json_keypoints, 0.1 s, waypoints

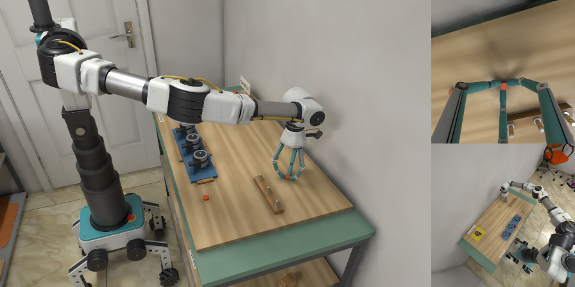R 682 -401 32, 0 0 -100, -70 -71 0, 15, tips 0 -12 199, 12 7 199, -14 8 199. Base. Camera 211 -1129 782, 22 78 -59, 96 -30 -3
{"arm": {"points": [682.4, -400.3, 151.7, 694.7, -388.2, 31.6, 670.0, -413.1, 31.7], "thumb": [0.0, -11.9, 199.0], "index": [12.2, 7.3, 199.3], "middle": [-13.7, 7.7, 199.0]}, "base": [0.0, 0.0, 0.000]}

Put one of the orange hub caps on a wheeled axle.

{"arm": {"points": [666.3, -385.4, 199.7, 673.5, -378.3, 79.7, 659.0, -392.6, 79.7], "thumb": [0.0, -4.7, 196.8], "index": [2.1, 1.8, 196.0], "middle": [-3.5, 2.2, 195.4]}, "base": [0.0, -0.3, 0.000]}
